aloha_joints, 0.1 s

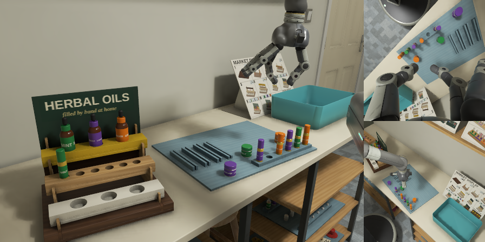R joints 75 17 17 116 -16 55 -87, 308 -400 273, 6 1 -100, 96 26 6, 28, tips 0 -27 176, 30 124 157, 0 25 178, -30 124 157. Torso joints 818. Base. Camera 297 629 475, 32 -89 -34, -94 -34 0
[1.313, 0.298, 0.297, 2.020, -0.286, 0.952, -1.518, 0.19, 0.000, -0.027, 0.176, 0.030, 0.124, 0.157, 0.000, 0.025, 0.178, -0.030, 0.124, 0.157, 0.818, 0.000, 0.000, 0.000]

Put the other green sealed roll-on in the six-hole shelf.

[1.376, 0.338, 0.261, 2.054, -0.269, 0.872, -1.587, 0.19, 0.000, -0.027, 0.176, 0.030, 0.124, 0.158, 0.000, 0.026, 0.178, -0.030, 0.125, 0.157, 0.818, 0.000, 0.000, 0.000]
